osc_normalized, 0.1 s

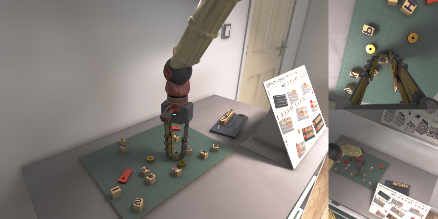R 637 -114 41, 0 -1 -100, 97 25 0, 34. Base. Camera 307 345 445, 59 -70 -40, -77 -64 -1

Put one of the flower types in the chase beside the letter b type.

[0.000, 0.000, 0.000, 0.000, 0.000, 0.000, 0.49, 0.000, 0.000, 0.000]
